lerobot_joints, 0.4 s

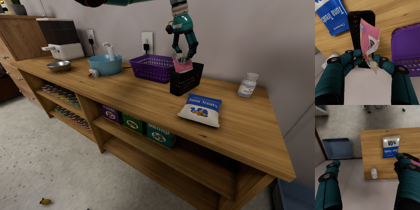R joints 153 55 -114 95 -55 74 148, 516 -98 331, 0 0 -100, 0 100 0, 126, tips 0 -75 146, 12 74 147, -12 74 147. L joints 93 43 -36 50 -113 87 90, 713 225 159, 16 -20 -97, 34 93 -13, 27, tips 0 23 145, 12 -21 146, -12 -20 147. Torso joints 357. Camera 168 45 276, 71 42 -56, 51 -86 0
{"right_j1.pos": 153.2, "right_j2.pos": 55.4, "right_j3.pos": -113.7, "right_j4.pos": 95.5, "right_j5.pos": -55.2, "right_j6.pos": 74.3, "right_j7.pos": 147.9, "right_grip.pos": 100, "right_thumb_x.pos": 0.0, "right_thumb_y.pos": -74.9, "right_thumb_z.pos": 145.6, "right_index_x.pos": 11.5, "right_index_y.pos": 73.6, "right_index_z.pos": 146.7, "right_middle_x.pos": -11.5, "right_middle_y.pos": 73.6, "right_middle_z.pos": 146.7, "left_j1.pos": 93.2, "left_j2.pos": 43.0, "left_j3.pos": -36.4, "left_j4.pos": 50.3, "left_j5.pos": -112.5, "left_j6.pos": 86.8, "left_j7.pos": 90.4, "left_grip.pos": 21, "left_thumb_x.pos": 0.0, "left_thumb_y.pos": 23.1, "left_thumb_z.pos": 145.2, "left_index_x.pos": 11.5, "left_index_y.pos": -20.7, "left_index_z.pos": 146.5, "left_middle_x.pos": -11.5, "left_middle_y.pos": -20.4, "left_middle_z.pos": 146.5, "t1.pos": 356.7}

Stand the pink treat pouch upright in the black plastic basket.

{"right_j1.pos": 153.4, "right_j2.pos": 57.0, "right_j3.pos": -114.0, "right_j4.pos": 96.6, "right_j5.pos": -55.6, "right_j6.pos": 74.6, "right_j7.pos": 147.4, "right_grip.pos": 100, "right_thumb_x.pos": 0.0, "right_thumb_y.pos": -74.9, "right_thumb_z.pos": 145.6, "right_index_x.pos": 11.5, "right_index_y.pos": 73.6, "right_index_z.pos": 146.8, "right_middle_x.pos": -11.5, "right_middle_y.pos": 73.6, "right_middle_z.pos": 146.8, "left_j1.pos": 95.1, "left_j2.pos": 44.9, "left_j3.pos": -36.0, "left_j4.pos": 52.8, "left_j5.pos": -111.4, "left_j6.pos": 90.2, "left_j7.pos": 91.9, "left_grip.pos": 29, "left_thumb_x.pos": 0.0, "left_thumb_y.pos": 27.7, "left_thumb_z.pos": 145.1, "left_index_x.pos": 11.5, "left_index_y.pos": -26.0, "left_index_z.pos": 146.5, "left_middle_x.pos": -11.5, "left_middle_y.pos": -26.6, "left_middle_z.pos": 146.4, "t1.pos": 356.7}
